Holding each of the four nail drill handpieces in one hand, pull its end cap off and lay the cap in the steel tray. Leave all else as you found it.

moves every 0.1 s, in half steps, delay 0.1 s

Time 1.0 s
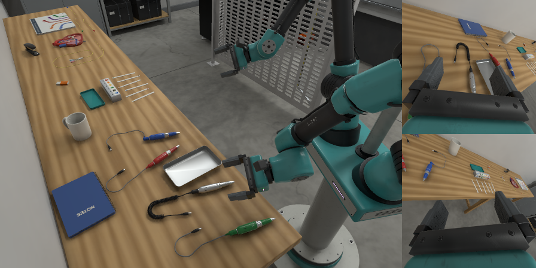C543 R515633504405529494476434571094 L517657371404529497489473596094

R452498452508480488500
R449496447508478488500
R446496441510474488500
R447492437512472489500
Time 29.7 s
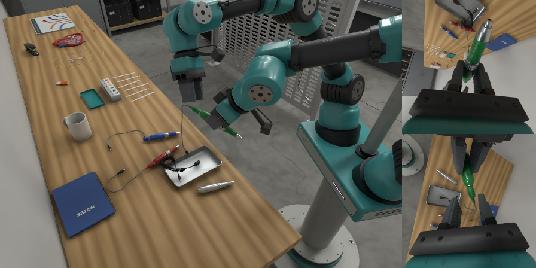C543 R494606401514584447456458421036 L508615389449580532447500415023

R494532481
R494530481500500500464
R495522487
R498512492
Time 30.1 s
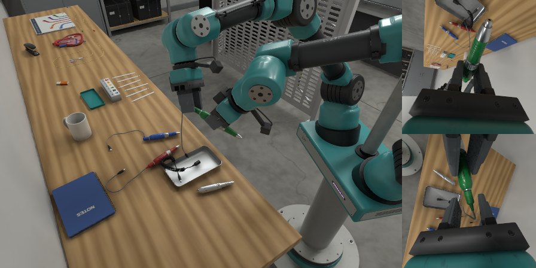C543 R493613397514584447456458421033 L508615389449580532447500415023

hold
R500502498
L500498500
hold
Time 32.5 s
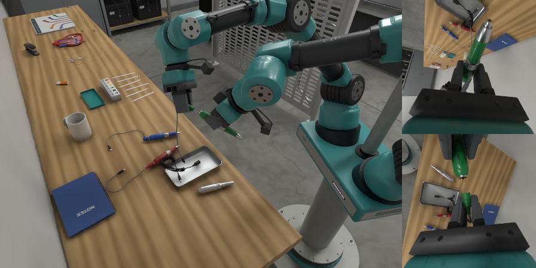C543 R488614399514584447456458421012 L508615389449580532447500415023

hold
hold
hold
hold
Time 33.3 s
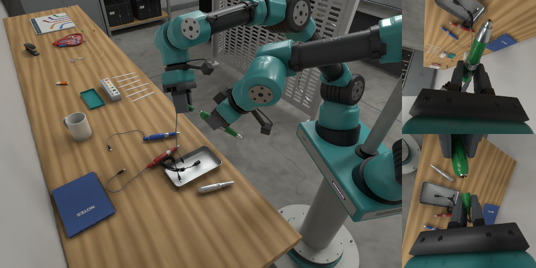C543 R487615399513584448457458420012 L508616389449580532447500415023

R499570504516490517500 L526560464500480498500
R499584506520488519500 L532572455499474496500
R500592508523486522500 L536580452499470496500
R502580508518486519500 L531568459500476498500
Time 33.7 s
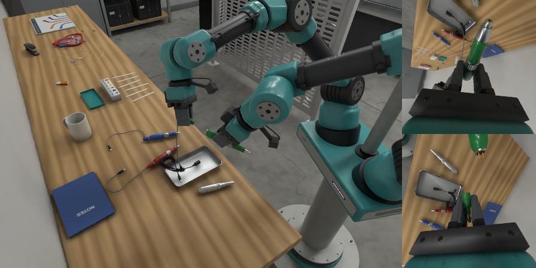C543 R487629400507591458467463413012 L513628381447581524460500408023

R504558509513490516500 L525552471500482498500
R504550509513492514500 L521544473500484498500
R504548509512492512500 L519542474502484498500
R502548510510492510500 L520542476502486498500
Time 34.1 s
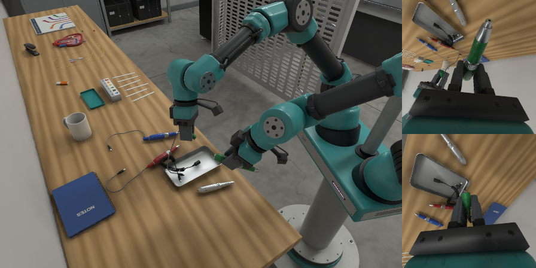C543 R488644402498595470479470407012 L519641374445582514475500403023

R502548510510494510500 L520542476500486498500
R504546509511494512500 L520540476500486498500
R504544509511492512500 L518540478500486498500
R502548510511492512500 L520542476500484498500
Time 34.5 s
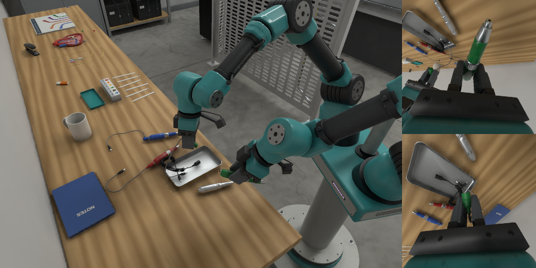C543 R488654404492597477486476404013 L523650368445583508486501401023

R502562512513492514500 L524552469502482498500
R503572516518490517500 L530562464502478498500
R503580514518488519500 L531574461501476496500
R502584512518486521500 L532582457499472496500
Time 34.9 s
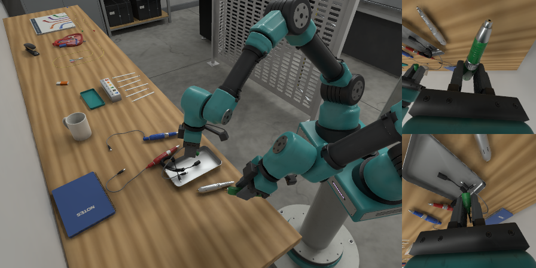C543 R489667407483598487495486401013 L528661362446584501500501400023

R502582508518488519500 L531586461499470496500
R501568504513490516500 L523584473499470496500
R498548502508494509500 L513576483499476496500
R500530502503498504500 L505562493499482496500
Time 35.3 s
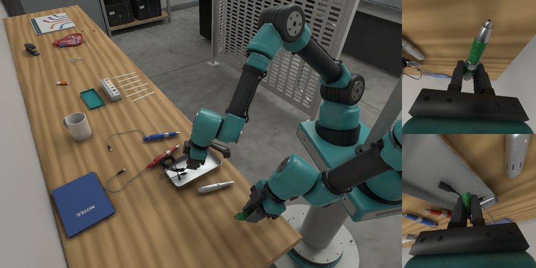C543 R489684409470595497505499400013 L535680354450586489522501402023

R500516500 L502546498500488498500
R500508500 L500528500
R500504500 L500516500
L500506500
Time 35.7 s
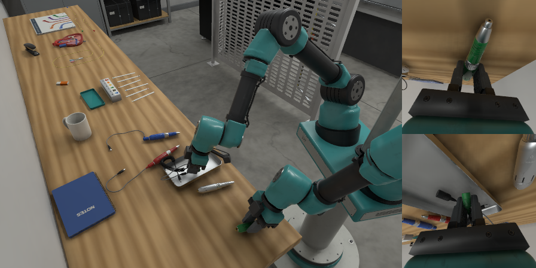C543 R489689408469595498506500400013 L535690353452586484531500405023

L500504500500500500500
hold
hold
hold
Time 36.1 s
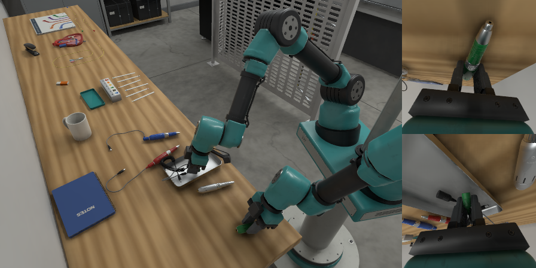C543 R489689409469595498506500400013 L535691353453587485531500405023

L500500500500500500500
hold
hold
hold
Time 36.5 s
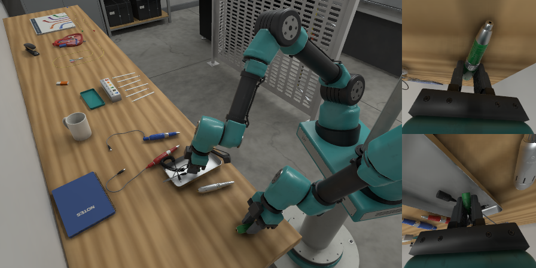C543 R489689409469595498506500400013 L535691353453587485531500405023

hold
hold
hold
hold
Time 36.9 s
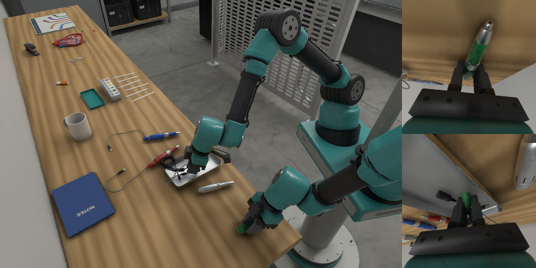C543 R489689409469595498506500400013 L535691353453587485531500405023

R500500500500500500511 L500500500500500500515
hold
hold
hold
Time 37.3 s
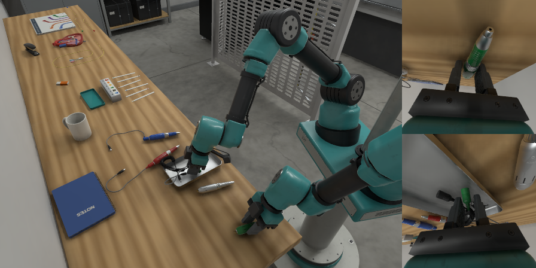C543 R489689409469595498506500400024 L535691353453587485531500405033

hold
hold
hold
hold
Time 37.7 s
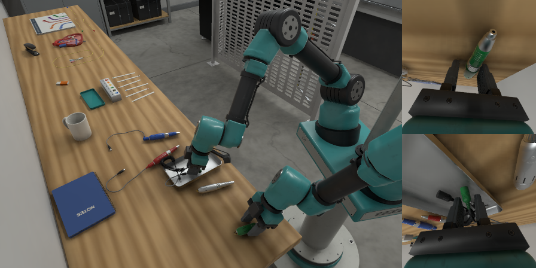C543 R489689409469595498506500400024 L535691353453587485531500405038

hold
hold
hold
hold
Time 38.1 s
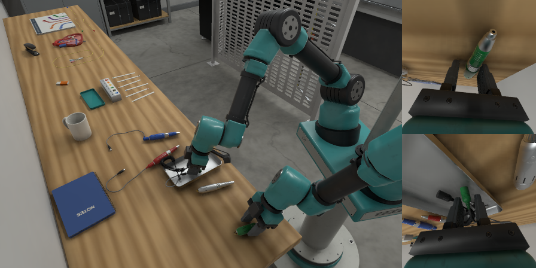C543 R489689409469595498506500400024 L535691353453587485531500405038

hold
hold
hold
hold
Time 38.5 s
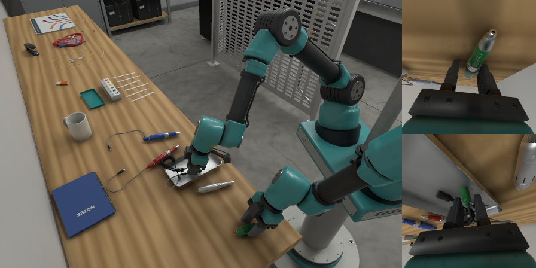C543 R489689409469595498506500400024 L535691353453587485531500405038

hold
hold
hold
hold
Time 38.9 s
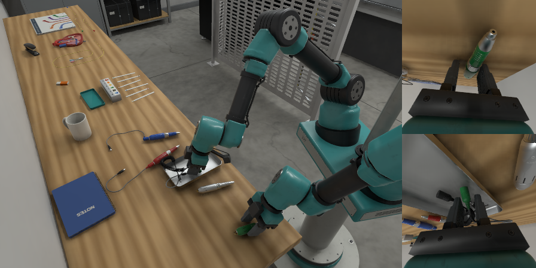C543 R489689409469595498506500400024 L535691353453587485531500405038

hold
hold
hold
hold
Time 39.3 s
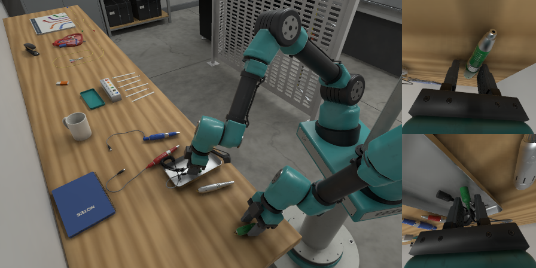C543 R489689409469595498506500400024 L535691353453587485531500405038

hold
hold
hold
hold
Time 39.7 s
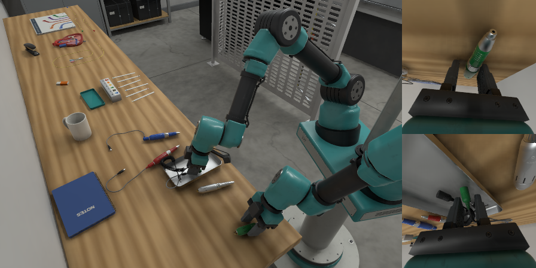C543 R489689409469595498506500400024 L535691353453587485531500405038

hold
L500498500
R500490500 L500490500
R500476500 L502476500
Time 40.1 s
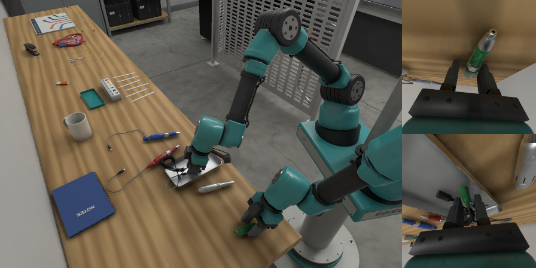C543 R489689409469595498506500400024 L535691353453587485531500405038

R498454502500496500500 L504450497
R496438509500494500500 L505422493
R489442518500488500500 L511404486
R485458529502480498528 L518400476500500502497
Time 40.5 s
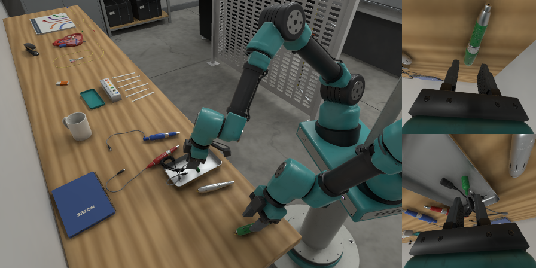C543 R488680410469595497508500400024 L536680352453587485531500405038

R478478543503472495500 L524404469500500502497
R473494550501466496500 L528416464
R472508554501464496500 L523438471
R472510556503464495500 L515460481
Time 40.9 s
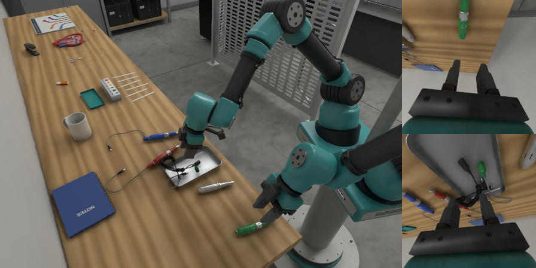C543 R484674418472596492528500404046 L541660346452586485531501405035

R471510559503462495500 L506482491
R470508557501462496500 L501494496
R472510554502464498500
R475508550504466497500
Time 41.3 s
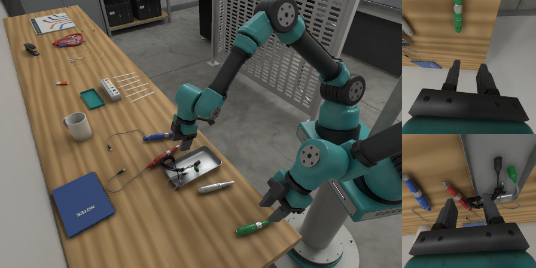C543 R478676431479597487554500416052 L543655343452587485531501405035

R481506540502474498500
R487504527502482498500
R492504514502490498500
R497502505
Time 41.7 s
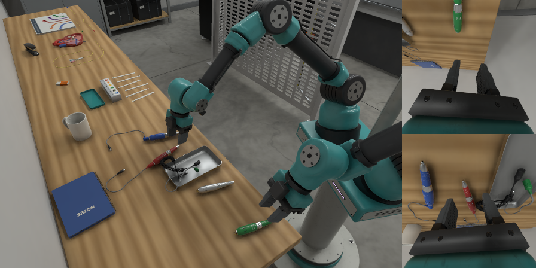C543 R474677440483597484570500428052 L543655343452586485531500405035

hold
hold
hold
hold
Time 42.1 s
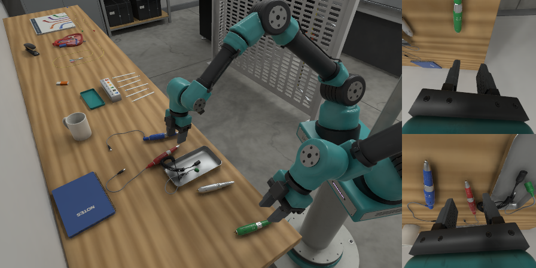C543 R473678440484597484570500429052 L543655343452586485531500405035

hold
hold
hold
hold
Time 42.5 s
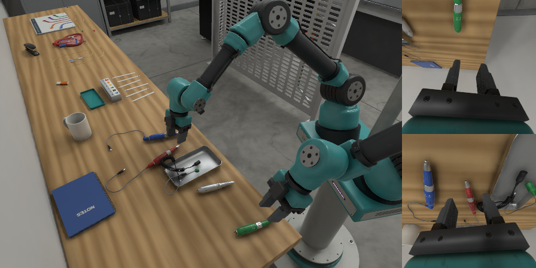C543 R473678440484597484570500429052 L543655343452586485531500405035

hold
hold
hold
R495508495500500500490
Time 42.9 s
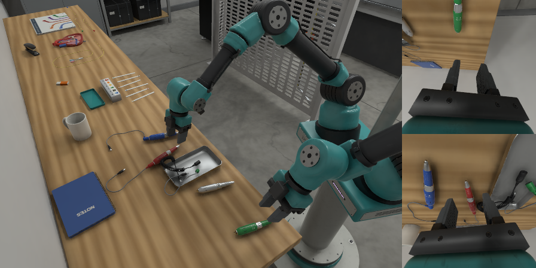C543 R473678440484597484570500429052 L543655343452586485531500405035

R488518490
R481534485500498500500
R476546480
R480550481
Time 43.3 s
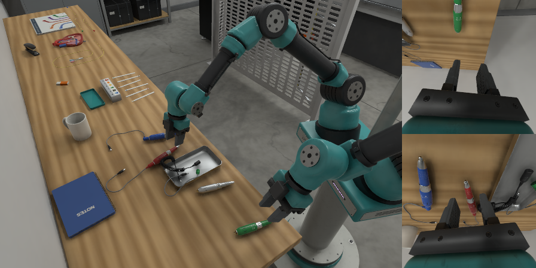C543 R471681438484597484571500429042 L543655343452586485531500405035

R486542489
R493530493
R497518496
hold
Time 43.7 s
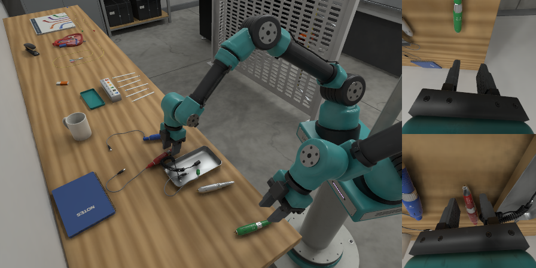C543 R468691435484597484571500430042 L543655343452586485531500405035

R500502500
R500500500500500500460
R500500500500500500460
R500500500500500500460
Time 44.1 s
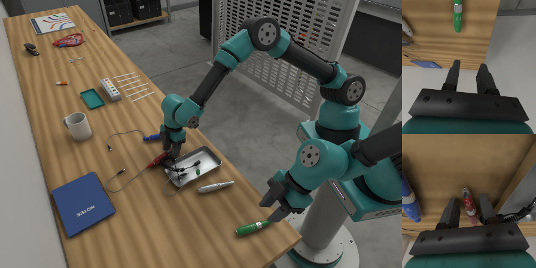C543 R468692435484597484571500430042 L543655343452586485531500405035

R500500500500500500467
hold
hold
hold
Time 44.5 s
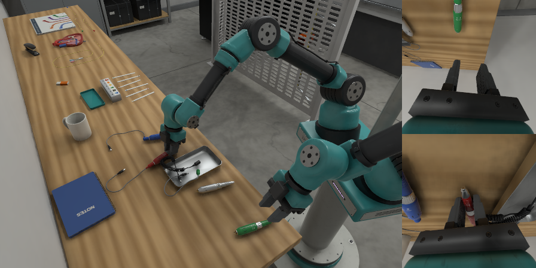C543 R468692435484597484571500430019 L543655343452586485531500405035

hold
hold
hold
R500490500 L496494509502498498500
